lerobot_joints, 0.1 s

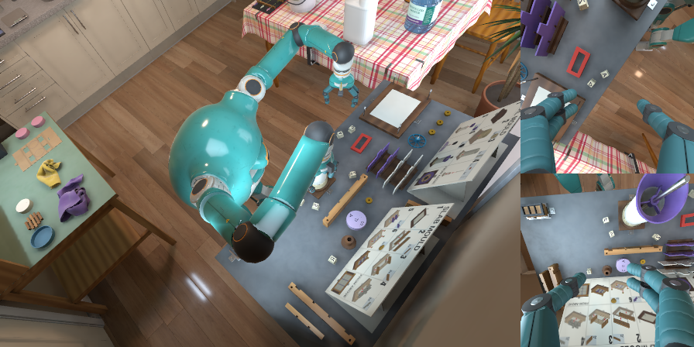R joints 144 67 -85 110 125 -94 15, 404 -113 335, 0 1 -100, 51 86 1, 58, tips 0 -39 146, 12 36 147, -12 36 147. L joints 81 90 -34 118 -75 104 -127, 419 316 227, 0 -1 -100, -100 -1 0, 85, tips 0 52 146, 12 -51 147, -12 -51 147. Torso joints 404. Base. Camera 481 -559 1173, -28 45 -85, 95 24 -18
{"right_j1.pos": 144.4, "right_j2.pos": 66.8, "right_j3.pos": -85.1, "right_j4.pos": 109.6, "right_j5.pos": 125.0, "right_j6.pos": -93.6, "right_j7.pos": 15.0, "right_grip.pos": 46, "right_thumb_x.pos": 0.0, "right_thumb_y.pos": -39.2, "right_thumb_z.pos": 145.6, "right_index_x.pos": 11.5, "right_index_y.pos": 35.7, "right_index_z.pos": 146.7, "right_middle_x.pos": -11.5, "right_middle_y.pos": 35.8, "right_middle_z.pos": 146.5, "left_j1.pos": 80.8, "left_j2.pos": 89.7, "left_j3.pos": -33.6, "left_j4.pos": 117.7, "left_j5.pos": -75.5, "left_j6.pos": 104.4, "left_j7.pos": -127.4, "left_grip.pos": 68, "left_thumb_x.pos": 0.0, "left_thumb_y.pos": 51.7, "left_thumb_z.pos": 146.0, "left_index_x.pos": 11.5, "left_index_y.pos": -50.6, "left_index_z.pos": 146.8, "left_middle_x.pos": -11.5, "left_middle_y.pos": -50.6, "left_middle_z.pos": 146.9, "t1.pos": 403.8, "forward.pos": 0.0, "left.pos": 0.0, "turn_left.pos": 0.0}

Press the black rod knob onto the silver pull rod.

{"right_j1.pos": 143.1, "right_j2.pos": 74.7, "right_j3.pos": -87.2, "right_j4.pos": 110.1, "right_j5.pos": 122.5, "right_j6.pos": -95.8, "right_j7.pos": 10.0, "right_grip.pos": 32, "right_thumb_x.pos": 0.0, "right_thumb_y.pos": -32.0, "right_thumb_z.pos": 144.6, "right_index_x.pos": 11.5, "right_index_y.pos": 28.3, "right_index_z.pos": 145.6, "right_middle_x.pos": -11.5, "right_middle_y.pos": 28.3, "right_middle_z.pos": 145.5, "left_j1.pos": 80.8, "left_j2.pos": 89.7, "left_j3.pos": -33.6, "left_j4.pos": 117.7, "left_j5.pos": -75.5, "left_j6.pos": 104.4, "left_j7.pos": -127.4, "left_grip.pos": 68, "left_thumb_x.pos": 0.0, "left_thumb_y.pos": 51.8, "left_thumb_z.pos": 146.0, "left_index_x.pos": 11.5, "left_index_y.pos": -50.9, "left_index_z.pos": 146.8, "left_middle_x.pos": -11.5, "left_middle_y.pos": -51.2, "left_middle_z.pos": 146.8, "t1.pos": 404.0, "forward.pos": 0.0, "left.pos": 0.0, "turn_left.pos": 0.0}
